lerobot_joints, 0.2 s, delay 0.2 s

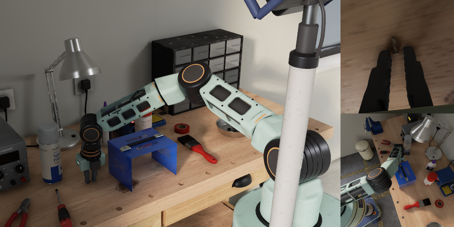R joints 17 76 56 76 -74 59 -113, 705 139 -5, 14 -3 -99, -24 -97 0, 14. Torso joints 275. Camera -419 971 884, 61 -68 -41, -74 -68 2
{"j1.pos": 16.6, "j2.pos": 76.3, "j3.pos": 56.0, "j4.pos": 75.5, "j5.pos": -74.1, "j6.pos": 58.6, "j7.pos": -113.2, "grip.pos": 18, "t1.pos": 274.5}

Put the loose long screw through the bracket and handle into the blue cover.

{"j1.pos": 16.4, "j2.pos": 76.6, "j3.pos": 55.7, "j4.pos": 75.2, "j5.pos": -74.1, "j6.pos": 58.4, "j7.pos": -113.3, "grip.pos": 18, "t1.pos": 274.4}
